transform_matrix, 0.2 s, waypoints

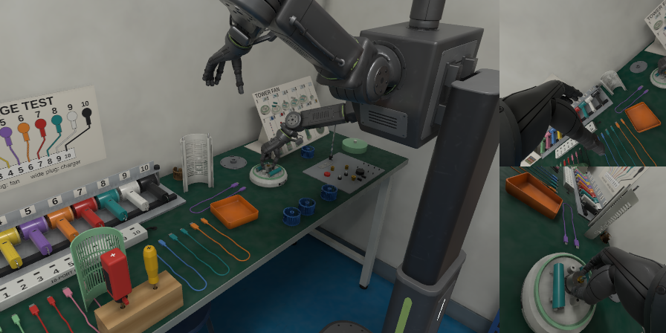R 577 -105 857, 2 2 -100, 54 84 3, 14, tips 13 22 104, 12 60 105, 5 38 53, -8 35 47, -18 36 43. L 415 254 1286, 0 0 -100, -100 0 0, 81, tips 13 10 103, 18 -89 104, 3 -90 105, -11 -90 102, -24 -88 86. Base. Camera -315 904 1582, 62 -62 -48, -70 -71 2
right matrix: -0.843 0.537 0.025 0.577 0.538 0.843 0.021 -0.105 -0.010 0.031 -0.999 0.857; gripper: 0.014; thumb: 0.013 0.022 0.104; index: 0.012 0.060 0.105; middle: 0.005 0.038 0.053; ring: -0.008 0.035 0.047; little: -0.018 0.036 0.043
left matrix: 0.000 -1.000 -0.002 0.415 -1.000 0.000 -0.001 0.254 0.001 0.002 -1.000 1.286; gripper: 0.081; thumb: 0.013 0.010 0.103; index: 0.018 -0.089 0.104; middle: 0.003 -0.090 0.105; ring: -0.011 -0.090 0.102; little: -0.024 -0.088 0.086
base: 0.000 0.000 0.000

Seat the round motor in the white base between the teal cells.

right matrix: -0.843 0.537 0.022 0.577 0.537 0.843 0.030 -0.105 -0.002 0.038 -0.999 0.851; gripper: 0.000; thumb: 0.018 0.061 0.083; index: 0.021 0.016 0.080; middle: 0.005 0.037 0.054; little: -0.018 0.035 0.043
left matrix: 0.000 -1.000 -0.002 0.415 -1.000 0.000 0.000 0.255 0.000 0.002 -1.000 1.286
